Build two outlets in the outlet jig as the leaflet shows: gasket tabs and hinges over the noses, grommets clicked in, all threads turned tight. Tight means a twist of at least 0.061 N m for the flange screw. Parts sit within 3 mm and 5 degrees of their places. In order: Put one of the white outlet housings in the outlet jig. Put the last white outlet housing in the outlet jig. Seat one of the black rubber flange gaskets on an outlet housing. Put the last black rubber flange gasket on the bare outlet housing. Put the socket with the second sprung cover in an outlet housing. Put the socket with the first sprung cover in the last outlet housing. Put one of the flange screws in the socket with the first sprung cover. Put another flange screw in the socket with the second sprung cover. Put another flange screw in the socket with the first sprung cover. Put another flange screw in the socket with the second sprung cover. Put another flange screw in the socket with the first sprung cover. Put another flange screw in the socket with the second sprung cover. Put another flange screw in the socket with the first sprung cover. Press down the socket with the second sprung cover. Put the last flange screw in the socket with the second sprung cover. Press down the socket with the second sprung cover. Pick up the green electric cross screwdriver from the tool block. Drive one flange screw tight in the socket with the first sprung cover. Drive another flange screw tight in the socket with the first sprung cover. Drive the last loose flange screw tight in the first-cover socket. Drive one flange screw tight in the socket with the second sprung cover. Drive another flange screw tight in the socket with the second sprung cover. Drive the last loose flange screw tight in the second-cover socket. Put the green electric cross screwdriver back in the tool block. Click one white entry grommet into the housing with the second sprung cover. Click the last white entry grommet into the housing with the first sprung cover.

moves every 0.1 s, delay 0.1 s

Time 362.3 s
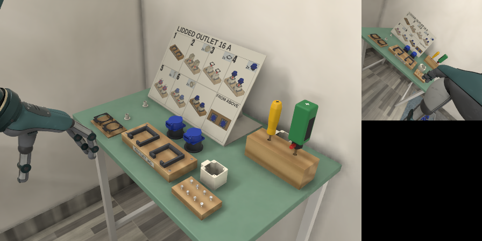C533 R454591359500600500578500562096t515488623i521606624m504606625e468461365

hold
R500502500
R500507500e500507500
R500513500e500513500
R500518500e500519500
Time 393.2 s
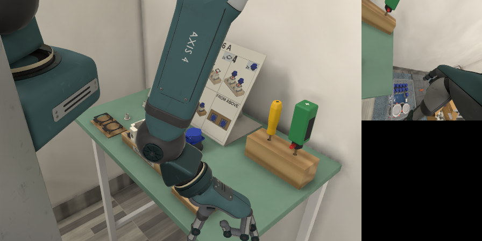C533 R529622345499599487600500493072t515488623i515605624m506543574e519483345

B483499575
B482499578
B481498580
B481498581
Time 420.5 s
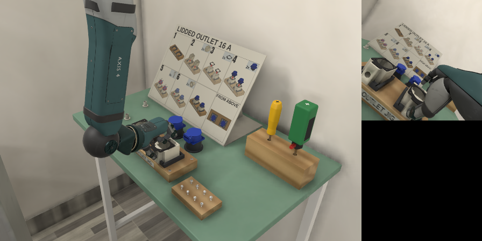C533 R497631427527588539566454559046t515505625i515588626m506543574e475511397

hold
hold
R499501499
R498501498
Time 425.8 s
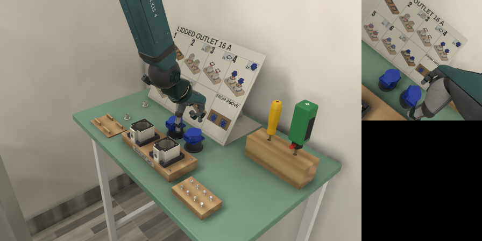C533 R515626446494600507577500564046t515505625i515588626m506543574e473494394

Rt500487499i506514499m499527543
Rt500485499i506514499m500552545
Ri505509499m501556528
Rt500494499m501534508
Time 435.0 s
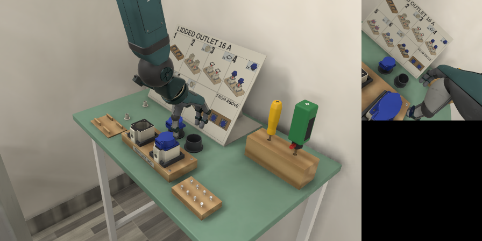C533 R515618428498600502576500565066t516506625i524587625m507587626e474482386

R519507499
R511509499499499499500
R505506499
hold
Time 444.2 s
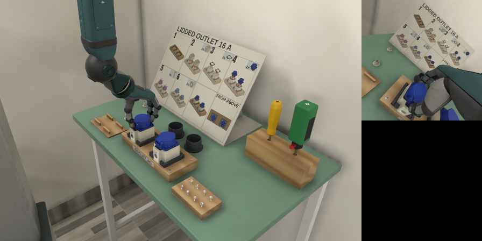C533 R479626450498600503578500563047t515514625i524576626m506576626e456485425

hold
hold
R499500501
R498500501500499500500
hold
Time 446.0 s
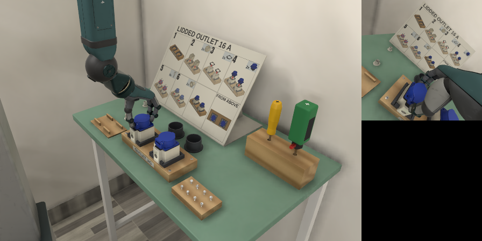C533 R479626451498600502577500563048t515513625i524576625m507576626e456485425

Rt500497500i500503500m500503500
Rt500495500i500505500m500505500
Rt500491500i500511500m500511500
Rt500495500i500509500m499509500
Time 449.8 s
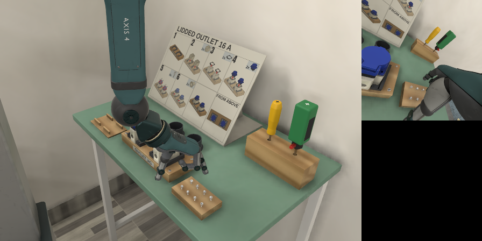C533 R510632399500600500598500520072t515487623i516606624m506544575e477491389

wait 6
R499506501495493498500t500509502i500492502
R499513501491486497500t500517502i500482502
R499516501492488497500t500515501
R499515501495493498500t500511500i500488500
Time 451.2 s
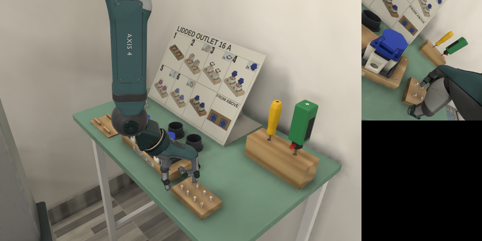C533 R510639399505599489593499536034t515512625i515579626m506544575e478498390

Rt500509500i500487500
Rt500509500i500488500
Rt500510500i500493500
Rt500502499i500497499
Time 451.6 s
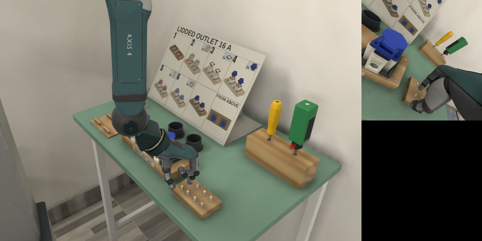C533 R510639399505599489593499536016t515523625i515565626m506543575e478498390

Rt501511497i502487496m500500498
Rt500505500i500499500m500500499
Rt501512497i501490497m500500499
Rt502522492i503481491m500500497
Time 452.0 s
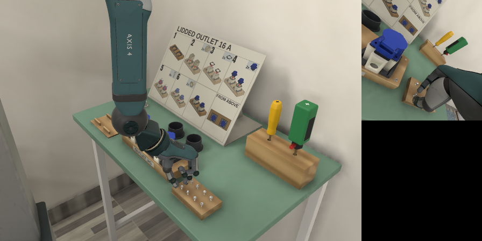C533 R510639399505599489593499536005t515531624i516558624m506543573e478498390

Rt500498501i499503501m500500501
Rt500503500i499500500m501500500
Rt499492503i496512504m500500502
Rm500500501
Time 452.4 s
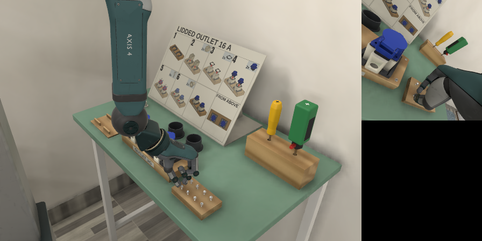C533 R510639399505599489593499536000t516538623i517554623m506543573e478498390

R499502500
R499506500
R500507500
R500505500
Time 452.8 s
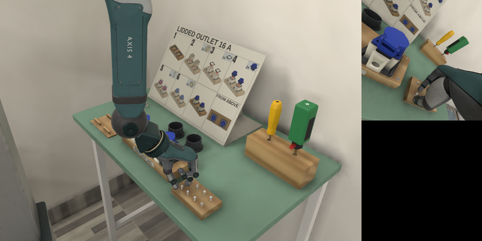C533 R509641399505599489593499536006t515532624i516562626m506543574e479499390

hold
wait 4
R500499501
Ri499500499
hold
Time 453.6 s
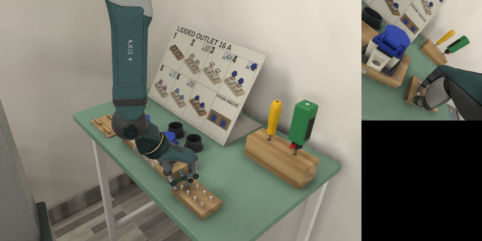C533 R509641399505599489593499536006t515532624i516562626m506543574e479500390

hold
Ri500501500
hold
Rt500505500i500497501
hold
Rt500505500i500496500
Rt500501499
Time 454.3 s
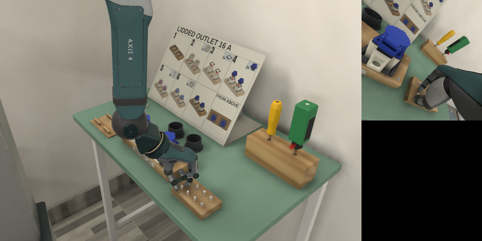C533 R509641399505599489593499536002t515535624i515560626m506543574e479500390

Rt500501500i500498500m500500499
hold
Ri500499500
Rt500501500i500498499
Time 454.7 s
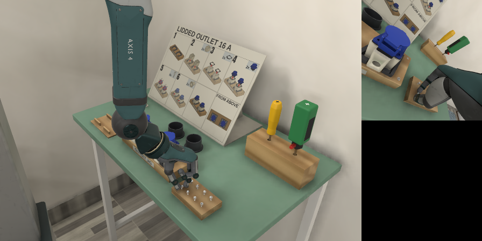C533 R510641399505599489593499536000t515536624i516558626m506543573e479500390

Rt500502499m500500499
Rt500502500
hold
hold
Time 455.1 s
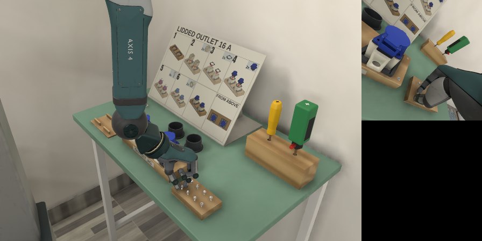C533 R509641399505599489593499536000t515537624i516557625m506544573e479500390

hold
R500499500
R500498500
R500497500
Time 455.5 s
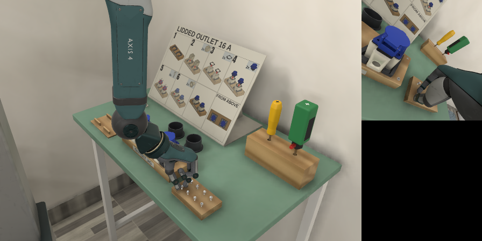C533 R509641399505599489593499536000t515537625i516557625m506544572e479500390

R500494500i500499500
R500491500
R499487500
R499481500
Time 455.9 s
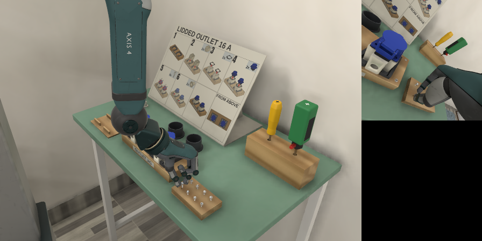C533 R509638399505599489593499536000t515537625i516557625m506544572e478498390

R500469500
R500459501501501502500
R499458507507511510500
R498463514513522519500
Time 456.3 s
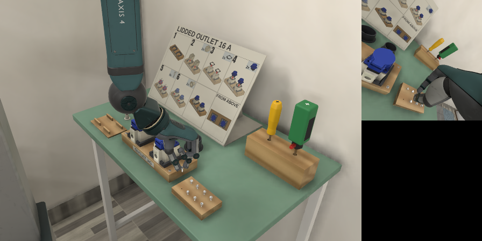C533 R509623400502600491594501533000t515537625i516557626m506544572e474485389

R497478519515532525500
R495494523514539528500
R493502526510542529500
R491503527505543529500
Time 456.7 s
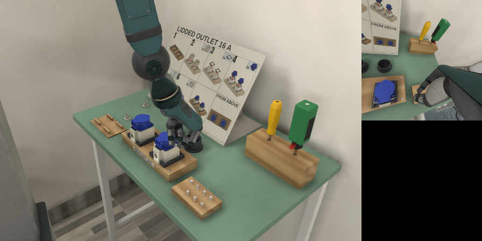C533 R505615410467592520592536487000t515537625i516557626m506544572e467474391

R488503529499544528500
R487502531493545526500
R485501533487544524500
R484500535480543522500
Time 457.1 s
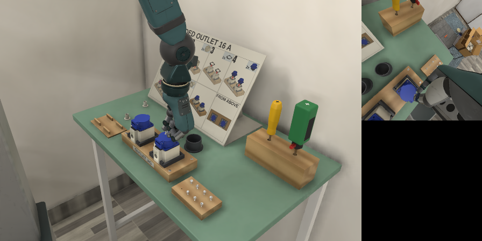C533 R499616424455578544544562435000t515537625i516557626m506544572e467479399

R484498538474540519500
R485497539470536515500
R486498537468530510500
R488500532470524507500
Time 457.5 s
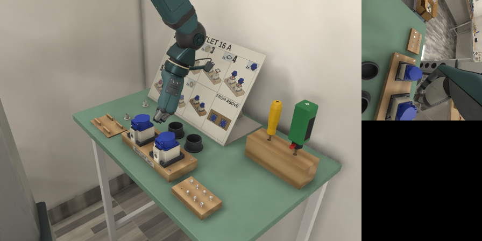C533 R492615440460584536483532407000t515537625i516557626m506544572e466491415

R491506524476516503500
R494513517483510501500
R496518509491505501500
R498518502
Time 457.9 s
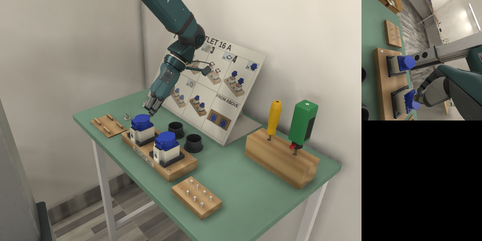C533 R488618450463592515461499408000t515537625i516557626m506544572e463509426

R499511499500500500500
hold
R500500500
hold
hold
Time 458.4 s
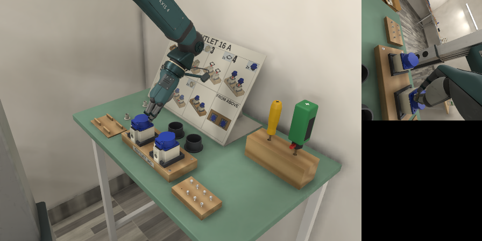C533 R488622450463592514461498408000t515537625i516557626m506544572e463515427

R501502500501499501500
R501504501502498501500
R501505501
R500503500
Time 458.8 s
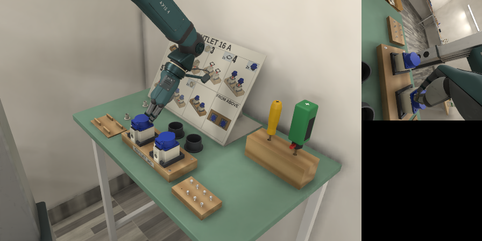C533 R488623450462591515463499407000t515537625i516557626m506544572e463516427

R499502500
R499503500
R499504500
R499504500
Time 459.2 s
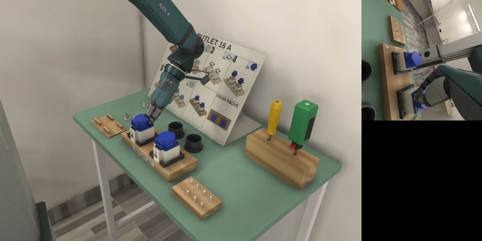C533 R488625450462591515463499407000t515537625i516557626m506544572e463517427

R500503501
hold
R500500500
hold
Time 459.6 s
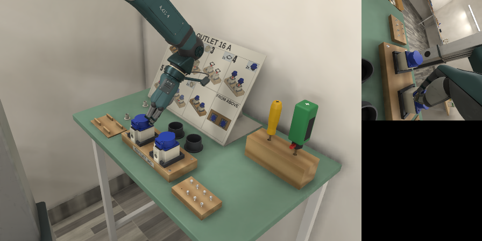C533 R488626450462591515463499407000t515537625i516557626m506544572e463518427

R500500500500500501500
Rt500501500i500499500
R499500499500500500500t500499500i500501500
Rt500496500i500504500
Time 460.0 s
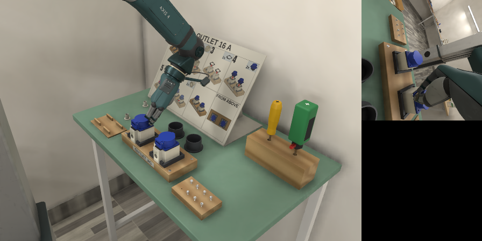C533 R488626450461591514463499407000t515537625i516557626m506544572e463519427

Rt500496500
Rm500500501
hold
Rm500500501
Rm500500501
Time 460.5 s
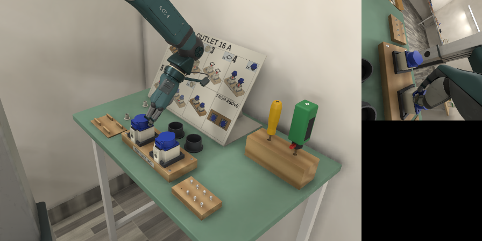C533 R487626450461591515463499407004t515533625i516561626m506544573e463518427

R502500499
R504500498
R504501498
R502501499500500500500i500499500
hold
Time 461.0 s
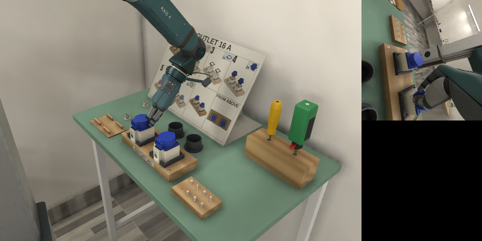C533 R489626449461591515462499407004t515533625i516561626m506544574e464519427

hold
R500500500500500500500t500507500i500494500
R501500500
Rt500507500i500494500
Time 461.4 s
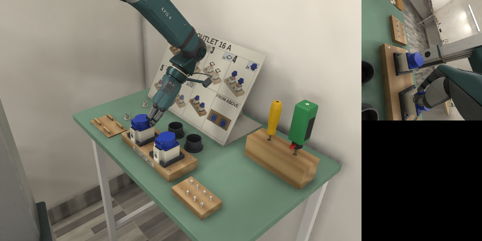C533 R489626449461591515462499407000t515536625i516558626m506544574e464519427

Rt501505499i501494499
Ri501497499
Ri500498499m500500499
hold
R499501500i500498500
Rm500500499
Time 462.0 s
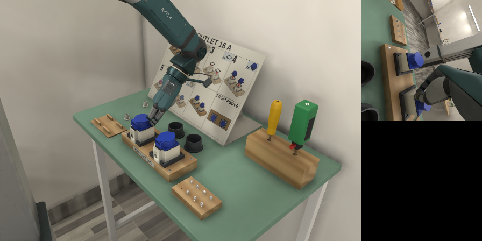C533 R489626449461591515462499407000t515541624i516553625m506544573e464520427

R499500501
R498500501
Rt500502499
hold
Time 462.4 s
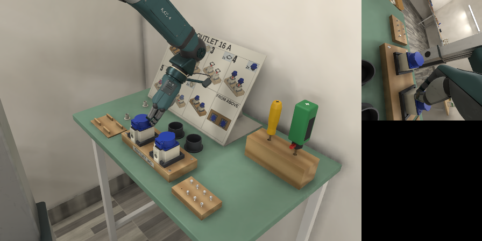C533 R488626450461591515462499407000t515541624i516553626m506544572e464520427

hold
R506489497t500501500i500500499
R512477494503501501500t500496500i500504500m500500501
R515471489511495500500t500491500i499509500
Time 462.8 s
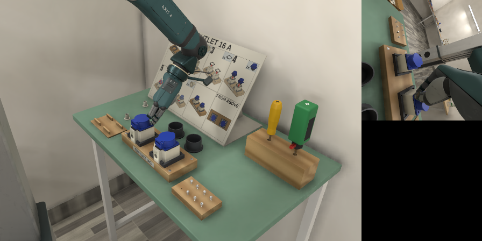C533 R490623449461591516462500408000t515541624i516553625m506544572e464518426

R515473484520488498500t500490500i499509500m500500502
R518482479529480494500i499507500
R521494474533472490500
R523499474531467487500
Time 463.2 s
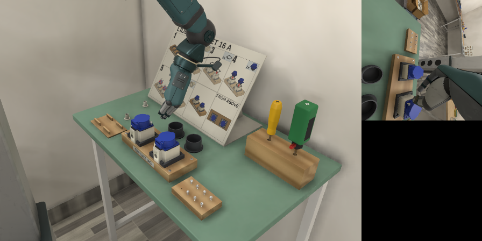C533 R498614442459583537485534407007t515531624i516562625m506544574e467498418

R523500476527463483500
R523500478522461479500
R522499478516460477500
R522498479511460475500
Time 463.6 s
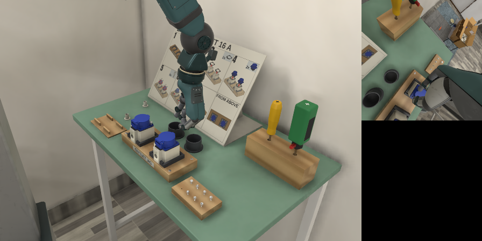C533 R509614431455578544545562436008t515531624i515563626m506544575e468484405

R522499480506460473500
R520499481501461473500
R518498482496464474500
R515499483494468476500
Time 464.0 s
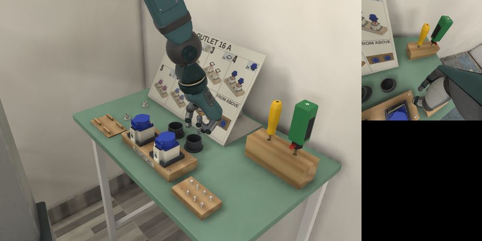C533 R519613422467591525591537483008t515531624i515563626m506544575e468478397

R513501486492473478500
R510504489492478481500
R508507491492483484500
R506511494494489489500
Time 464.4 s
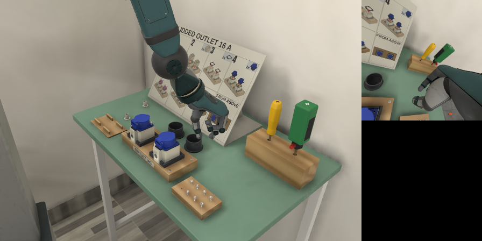C533 R525614415492599506598507518008t515531624i515563626m506544575e469478394

R503513496497494494500
R501508498
R500503500500499499500
hold
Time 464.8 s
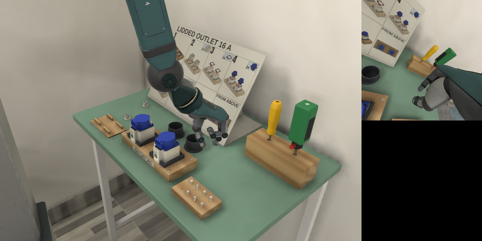C533 R527618414500600501597500526008t515531624i515563626m506544575e472483394

R500500500500500500500
B501500501
B509500509
B523500524
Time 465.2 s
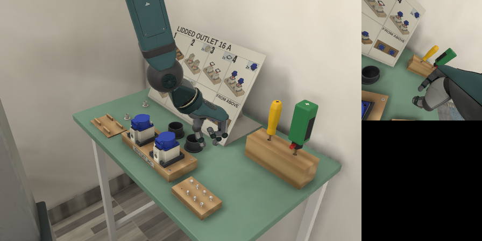C533 R526619414500600501596500527008t515531624i515563626m506544575e472483394

R498500503 B538501540
B549502552
B553503557
R499499499 B552503555
